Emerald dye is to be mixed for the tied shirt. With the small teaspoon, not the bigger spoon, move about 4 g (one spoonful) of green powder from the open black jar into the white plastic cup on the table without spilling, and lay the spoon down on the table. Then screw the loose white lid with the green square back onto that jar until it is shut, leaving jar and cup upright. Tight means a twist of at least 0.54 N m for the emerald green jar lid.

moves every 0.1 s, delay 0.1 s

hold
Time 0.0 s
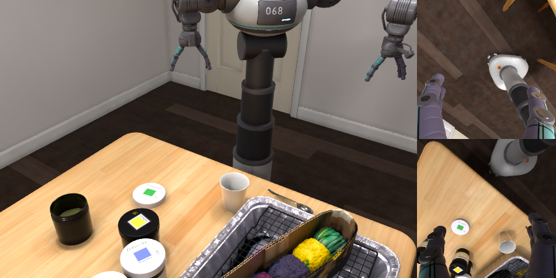C532 R489595486500600500598500518083t500450596i508549597m492549597e483505514 L619602487500600500402500482083t500550596i508451597m492451597e640534532

Rt500498499i500502499m500502499
Rt500491495i500509495m500509495
Rt500483489i500517489m500517489
Rt500480485i500521485m500521485
Rt500485487i500517487m500517487
hold
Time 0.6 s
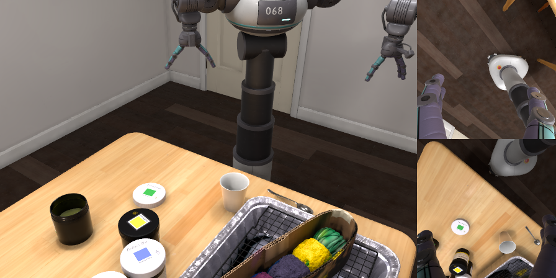C532 R489595486500600500598500518083t500435587i508564588m492564588e483505514 L619602487500600500402500482083t500550596i508451597m492451597e640534532

hold
hold
R500500500501502500500
R499502500504513499500t500503503i500498502m500498502
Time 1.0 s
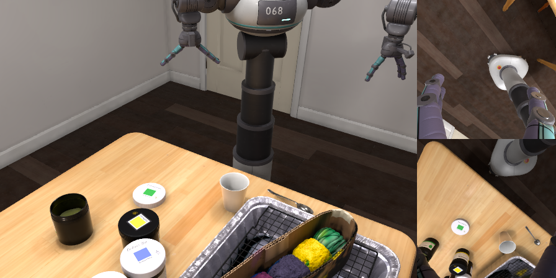C532 R489595486500600500598500518083t500427579i508572581m492572581e483505514 L619602487500600500402500482083t500550596i508451597m492451597e640534532

R498505499507526498500t500507506i500494505m500494505
R497507499510538497500t500510508i500491507m500491507
R496508498512546496500t500510508i500492505m500492505
R497508495513550494500t500507506i500496502m500496502
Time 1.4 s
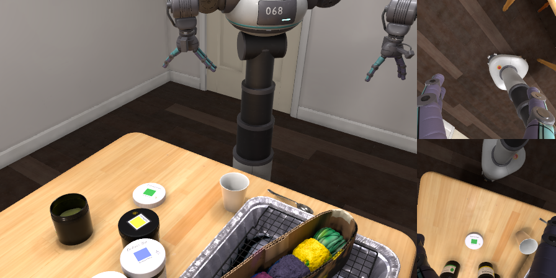C532 R488598486506599511597497474083t500435586i508564589m492564589e482507510 L619603487500600500402500481083t500550596i508451597m492451597e640534532

R499507491512551492500t500506504i500499499m500499499
R501506482510550490500t500499499i500510491m500510491
R503505474508550488500t500515507i500496501m500496501
R504504468506550487500t500503502i500510491m500510491
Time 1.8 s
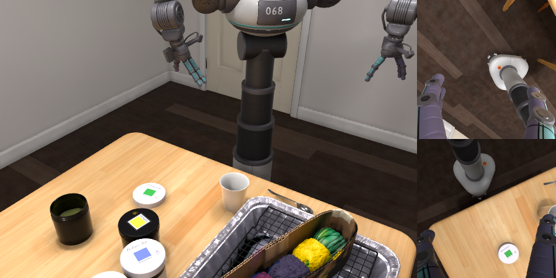C532 R488601480530594514552497414083t500440590i508562590m492562590e476512504 L619602487500600500402500481083t500550596i508451597m492451597e640534532

R503504464504550487500i500505495m500505495
R497503459500549486500i500503496m500503496
R488501455497549486500i500498500m500498500
R479500451495549487500i500498500m500498500
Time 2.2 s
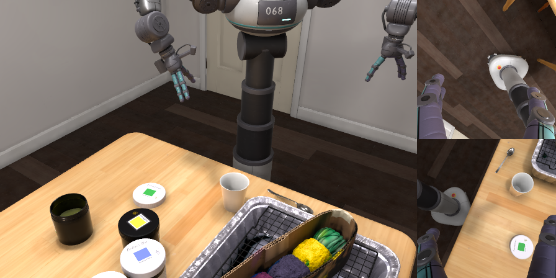C532 R488602463550585487479497402083t500444592i508562590m492562590e467520502 L619603487500600500402500481083t500550596i508451597m492451597e640534532

R472499448493548489500i500500499m500500499
R469499448491547490500t500511505i500506495m500506495
R466499451490546491500t500531507i500494503m500494503
R458497460489544494500t500498499i500512489m500512489
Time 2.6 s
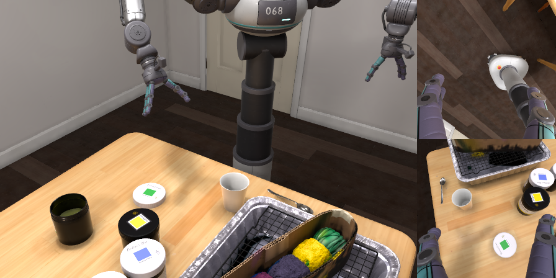C532 R476602440539573444419498441083t500449595i508560591m492560591e457529503 L619603487500600500402500481083t500550596i508451597m492451597e640534532

R450497469488543497500i500509492m500509492
R445497476488541499500i500507494m500507494
R443497481489540500500i500498500m500498500
R444496483489538501500i500497501m500497501
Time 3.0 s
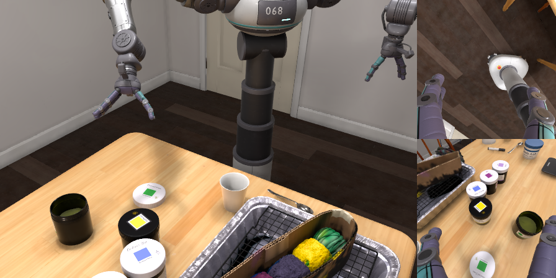C532 R454601427498560420400497501083t500445593i508563589m492563589e446545508 L619602487500600500402500481083t500550596i508451597m492451597e640534532

R449496484490535501500i500499500m500499500
R462496487492526501500t500503502i500506495m500506495
R476497491494517501500t500523508i500500499m500500499
R488498496497509500500t500542506i500486507m500486507
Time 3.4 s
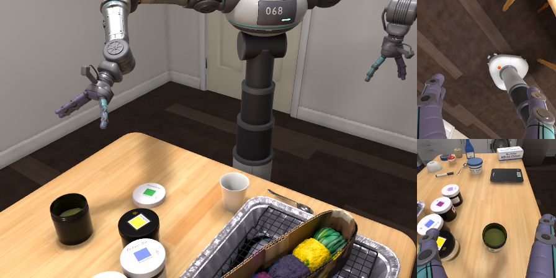C532 R433599421461550423411499545083t500446593i508560591m492560591e447552504 L619603487500600500402500482083t500550596i508451597m492451597e640534532

R497499498t500495497i500512490m500512490
Ri500512490m500512490
Ri500511491m500511491
Ri500499500m500499500
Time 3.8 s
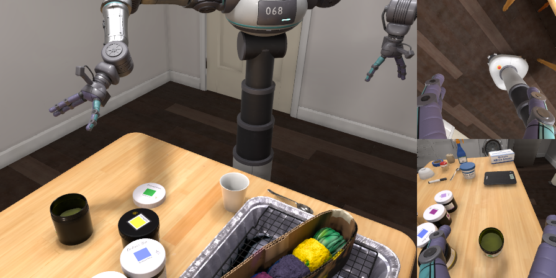C532 R431599420457549424413500549083t500451595i508565588m492565588e448552502 L619603487500600500402500481083t500550596i508451597m492451597e640534532

R500500501t500496498i500493504m500493504
R500503501t500504502i500497502m500497502e500503500 L500503500e500503500
R500508500t500499500i500493504m500493504e500509500 L500508500e500508500
R500514500e500515500 L500514500e500515500
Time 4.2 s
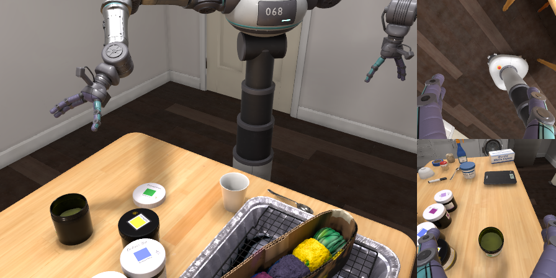C532 R431600420457549424413500549083t500446593i508560590m492560590e448552502 L619604487500600500402500481083t500550596i508451597m492451597e640535532

R500520500e500519500 L500519500e500519500
R500524500e501522498 L500524501e500522499
R500525500i500499501m500499501e501523498 L500525501e500522499
R500523500e501522499 L500524500e500522499
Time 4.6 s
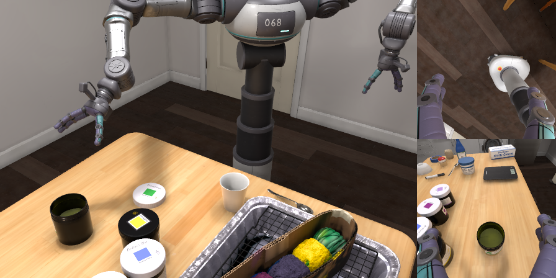C532 R431609420457549424413500549083t500444592i508556593m492556593e448560502 L619613487500600500402500481083t500550596i508451597m492451597e640543531

R501521500e500522500 L500521500e500522500
R501522500e500522500 L500522500e500522500
R500522500e500522500 L500522500e500522500
R500521500e500522500 L500522500e500522500
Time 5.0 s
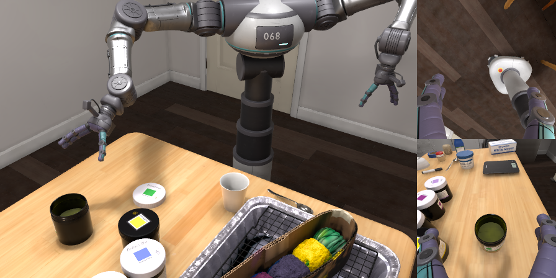C532 R432619420457549424413500549083t500444592i508555593m492555593e448570501 L619623487500600500402500482083t500550596i508451597m492451597e640552531

R500521500e500522500 L500521500e500522501
R500522501e500522500 L500522501e500522500
R500521500e500522500 L500521500e500521500
R500521500e500522500 L500521500e500521500
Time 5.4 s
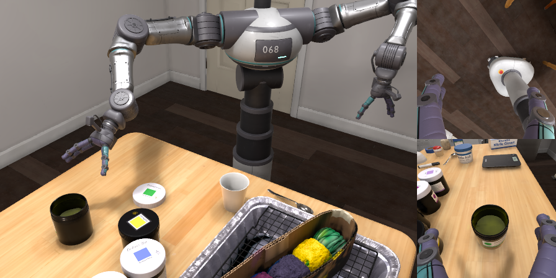C532 R432629420457549424413500549083t500444592i508555593m492555593e448579501 L619632487500600500402500482083t500550596i508451597m492451597e640562531

R500521500e500521500 L500520500e500522501
R500521501e500522500 L500521501e500522501
R500521500e500522501 L500521500e500522501
R500518500e499522501 L500518500e500522501
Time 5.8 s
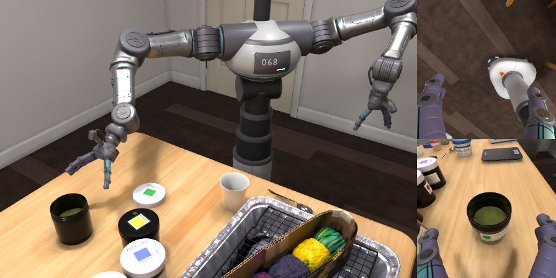C532 R432638420457549424413500549083t500444592i508555593m492555593e448589501 L619642487500600500402500481083t500550596i508451597m492451597e640571531

R500513500e499517502 L500513500e500517502
R500507501e499509501 L500507500e500509501
hold
R500500500
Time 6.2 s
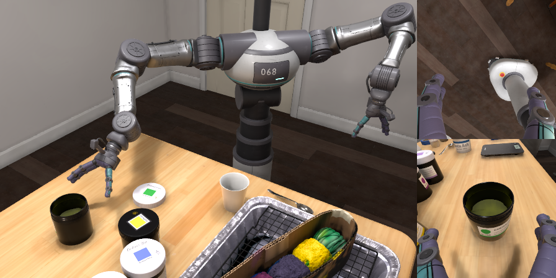C532 R432643420457549424413500549083t500444592i508555593m492555593e448596502 L619646487500600500402500481083t500550596i508451597m492451597e640578532

hold
hold
R493506492t500502501i500499501m500499501
R486513484
R485515480 L500500500
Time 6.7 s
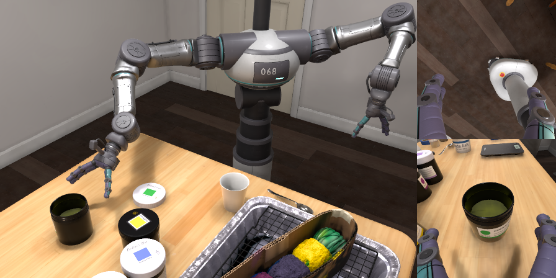C532 R430644419457549424413500549083t500444593i508555593m492555593e449596500 L619646487500600500402500481083t500550596i508451597m492451597e640578532

R487514480
R489513482
R491511484
R495505490
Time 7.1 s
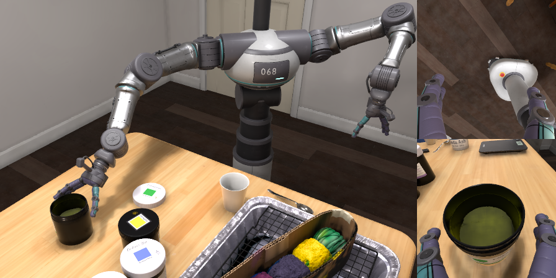C532 R425650411457549424413500549083t500445593i508555594m492555594e458602490 L619646487500600500402500482083t500550596i508451597m492451597e640578532

hold
hold
R499499500
hold
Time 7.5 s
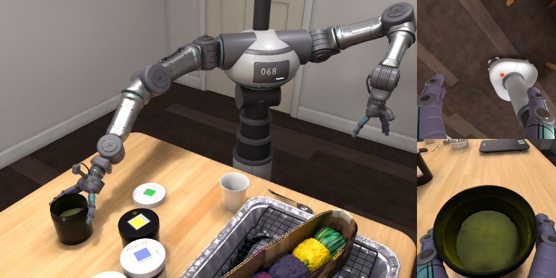C532 R423652408457549424413500549083t500445593i508554594m492554594e462606486 L619646487500600500402500481083t500550596i508451597m492451597e640578532

hold
Rt500502501i500497502m500497502
Rt500505503i500493503m500493503
Rt500508502i500490502m500490502
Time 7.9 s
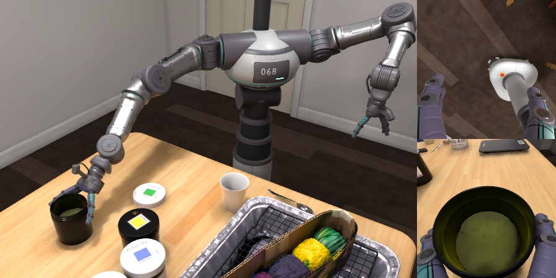C532 R423651408457549424413500549083t500446594i508553595m492553595e462606486 L619646487500600500402500481083t500550596i508451597m492451597e640578532

Rt500510502i500488501m500488501
Rt500510500i500489500m500489500
Rt500506500i500490500m500489500
Rt500502500i500499500m500499500
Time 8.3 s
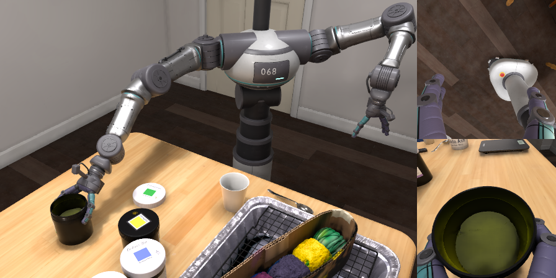C532 R423651408457549424413500549074t500456596i508541597m492541596e462606486 L619646487500600500402500481083t500550596i508451597m492451597e640578532

Rt500508504i500495502m500494502
Rt500519504i500489502m500488502
Rt500524503i500482501m500482501
Ri500481501m500481501
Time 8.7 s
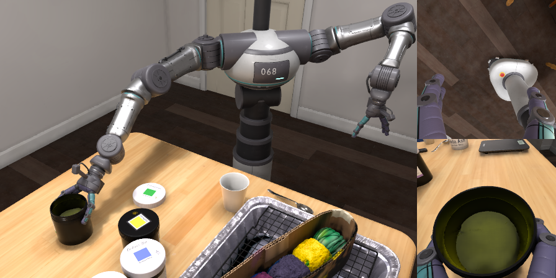C532 R423651408457549424413500549073t500457597i508541597m492541597e462606486 L619646487500600500402500481083t500550596i508451597m492451597e640578532

Rt500523500i500479500m500479500
hold
hold
hold
R500489500
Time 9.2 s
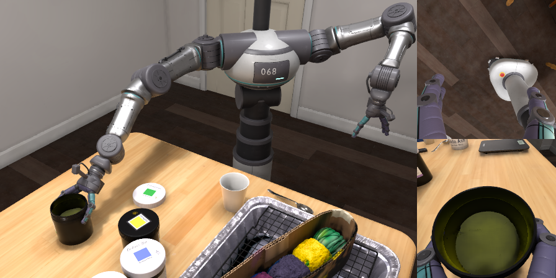C532 R423651408457549424413500549072t500457596i508540597m492540597e462606486 L619646487500600500402500481083t500550596i508451597m492451597e640578532

R502479502
R511480510
R522486517
R531492521
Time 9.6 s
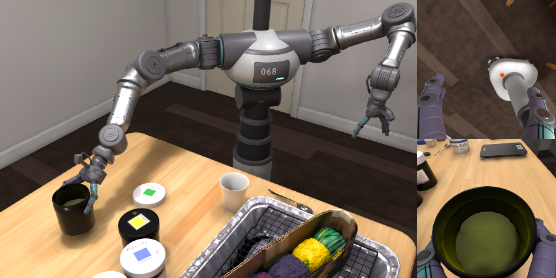C532 R426645411457549424413500549072t500457596i508540597m492540597e459599489 L619646487500600500402500482083t500550596i508451597m492451597e640578532

R536497524
R538499525
R538500526
R538500526
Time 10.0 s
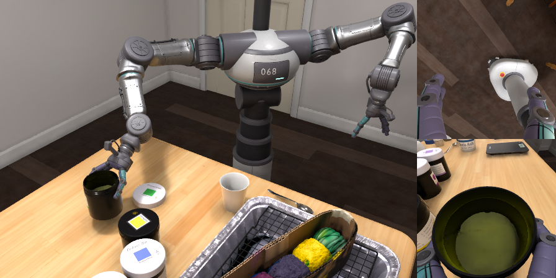C532 R442643421457548424413500549072t500457596i508540597m492540597e451593499 L619646487500600500402500481083t500550596i508451597m492451597e640578532

R538500526
R538500526
R537500526
R537500525
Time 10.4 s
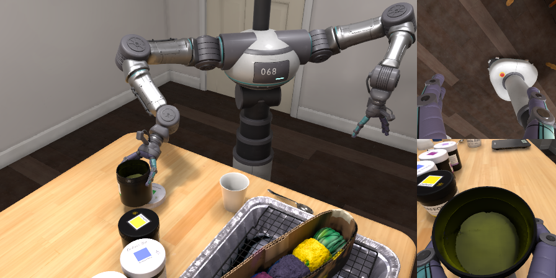C532 R458643432457548424413500549072t500457596i508540597m492540597e448593502 L619646487500600500402500481083t500550596i508451597m492451597e640578532

R537500525
R537500526
R537500526
R537499525
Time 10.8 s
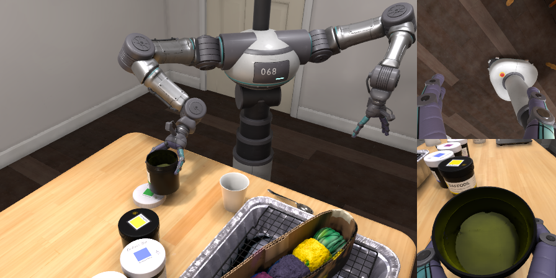C532 R474644443457549424413500549072t500457596i508540597m492540597e452591498 L619646487500600500402500482083t500550596i508451597m492451597e640578532

R536500525
R533502523
R528505520
R517511512
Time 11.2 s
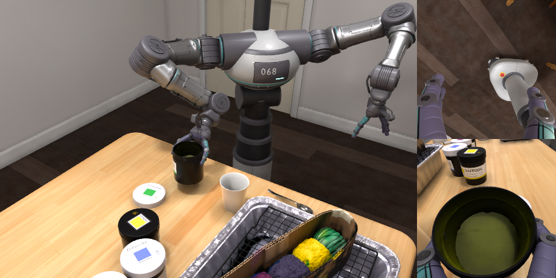C532 R489644453457549424413500549072t500457596i508540597m492540597e462589488 L619646487500600500402500481083t500550596i508451597m492451597e640578532

R507516505
R501516501
R500512500
R500507500
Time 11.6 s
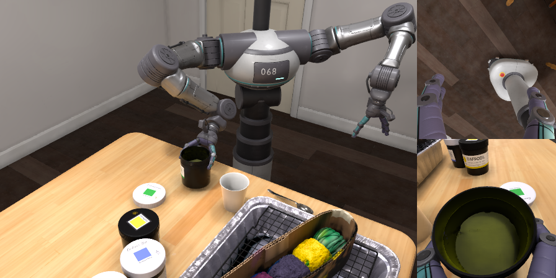C532 R492651455457549424413500549072t500457596i508540597m492540597e468593483 L619646487500600500402500482083t500550596i508451597m492451597e640578532

hold
hold
hold
R500500500
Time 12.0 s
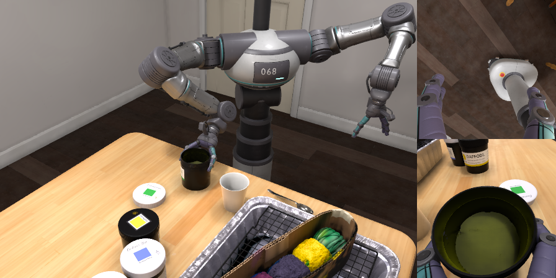C532 R492652455457548424413500549072t500457596i508540597m492540597e469594482 L619646487500600500402500481083t500550596i508451597m492451597e640578532

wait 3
Rt500522502i500482501m500481501
Rt500510502i500491501m500491501
Rt500499500i500500501m500500501
Ri500501500m500501500
hold
R499500500t500500501i500501500m500501500
Rt500499500
Rt500495500i500505500m500505500
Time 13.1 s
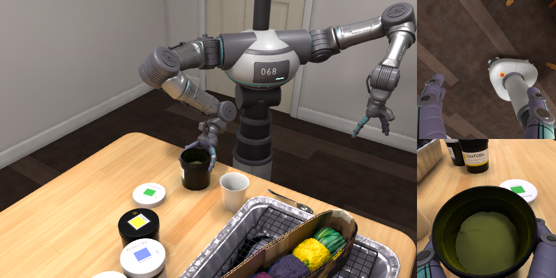C532 R492652455457549424413500549077t500455596i508542597m492543597e469594482 L619646487500600500402500481083t500550596i508451597m492451597e640578532

Rt500492498i500508499m500508499
Rt500492497i500509498m500508498
Rt500496498
hold
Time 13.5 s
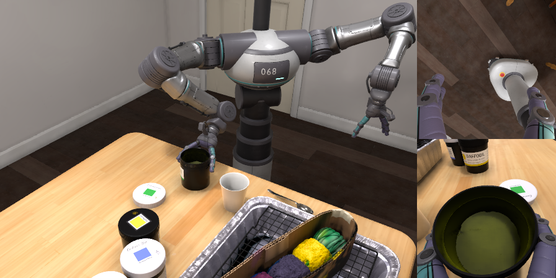C532 R492652455457549424413500549083t500447595i508550596m492550596e469594482 L619646487500600500402500481083t500550596i508451597m492451597e640578532

hold
hold
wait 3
R500495500503500499500
R500487500507500496500
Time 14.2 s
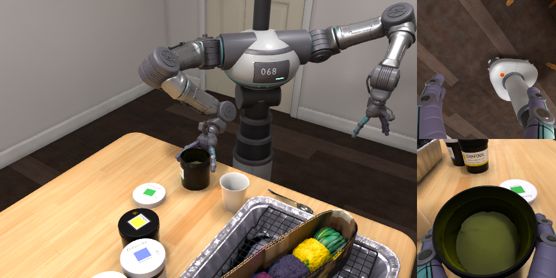C532 R492651455457549424413500549083t500446594i508553595m492552595e469594483 L619646487500600500402500481083t500550596i508451597m492451597e640578532

R499479500512500493500
R499473499515500492500t500501500
R500474500515500492500
R501480500512500493500
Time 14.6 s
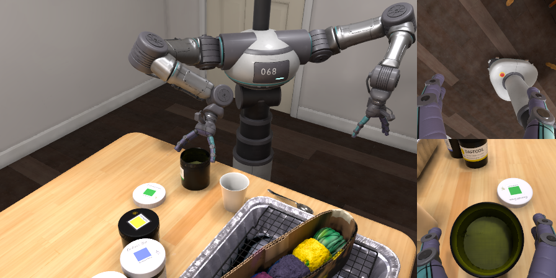C532 R492642455463566435413500549083t500446594i508553595m492552595e461587490 L619646487500600500402500481083t500550596i508451597m492451597e640578532

R501488500507500495500
R500495500
hold
hold
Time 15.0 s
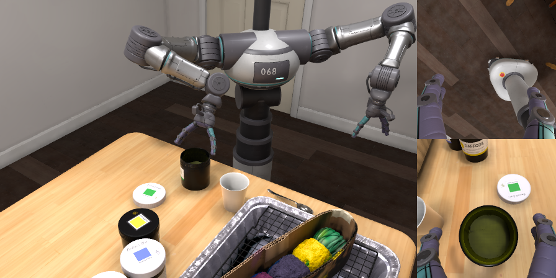C532 R492638455467574441413500549083t500447594i508553595m492552595e457584494 L619646487500600500402500481083t500550596i508451597m492451597e640578532

hold
Rt500500501i500499500
Rt500501501i500498501m500499501
Rt500503502i500497502m500497502
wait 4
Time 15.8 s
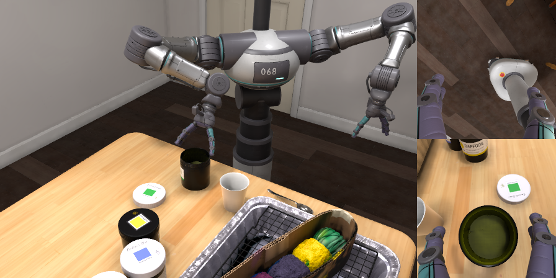C532 R492638455467574441413500549083t500450596i508550597m492550597e457584494 L619646487500600500402500481083t500550596i508451597m492451597e640578532

hold
R506500502503509497500t500503500i500498500m500498500
R513500504506520492500t500506500i500494500m500494500
R521500505510531488500t500509499i500491499m500491499
R526500507512538485500t500510495i500490495m500490495
